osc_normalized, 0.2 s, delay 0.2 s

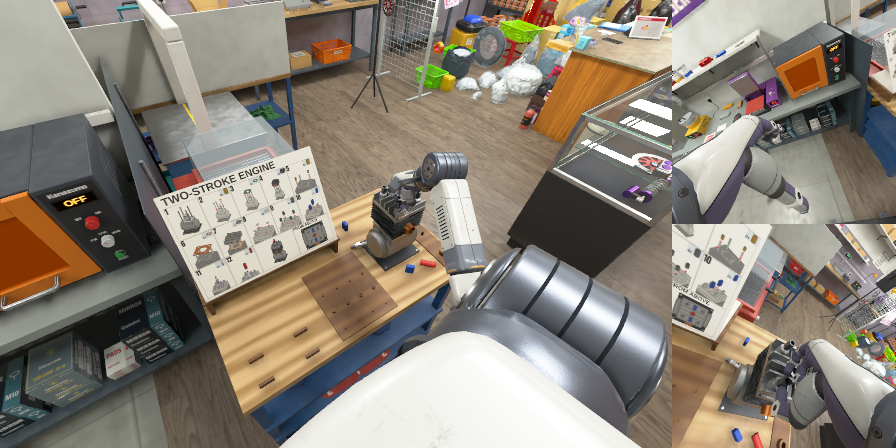R 421 -604 242, 0 0 -100, 92 -40 0, 10, tips 17 29 107, 17 65 108, 6 43 74, -10 40 66, -21 39 60. L 395 466 515, 0 -17 -98, -100 -1 0, 96, tips 15 12 123, 21 -106 124, 4 -106 125, -13 -107 122, -28 -104 102. Base. Head -44 47. Camera 107 -56 817, 49 -48 -73, -70 -72 0

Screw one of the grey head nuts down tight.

[-0.008, 0.001, 0.001, 0.000, 0.000, -0.013, 0.95, 0.000, 0.000, 0.000, -0.005, -0.008, 0.001, 0.000, 0.000, 0.000, 0.000, 0.000, 0.000, 0.000, 0.000, 0.000, 0.000, 0.000, 0.000, 0.000, 0.000, 0.000, -1.00, 0.000, 0.000, 0.000, 0.000, 0.000, 0.000, 0.000, 0.000, 0.000, 0.000, 0.000, 0.000, 0.000, 0.000, 0.000, 0.000, 0.000, 0.000, 0.000, 0.000]
